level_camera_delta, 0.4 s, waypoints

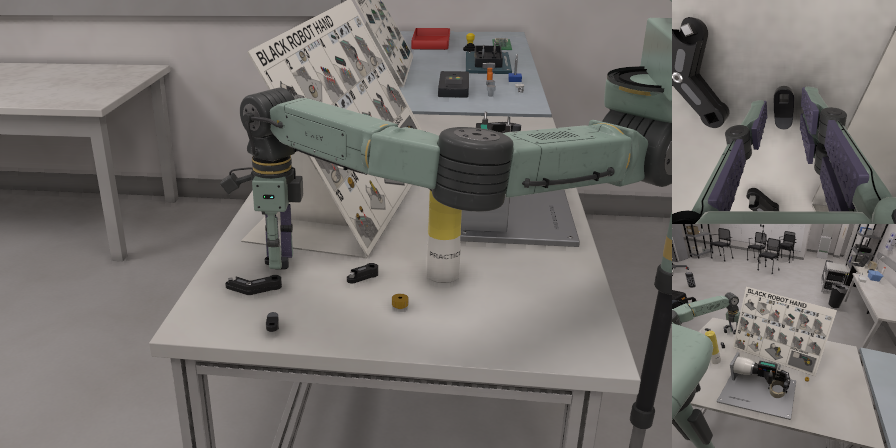R -114 580 1125, 0 100 -1, 10 1 100, 32. Base. Camera 609, -1 43 90, 100 2 0

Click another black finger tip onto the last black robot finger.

R500500500501500500469 B500500500
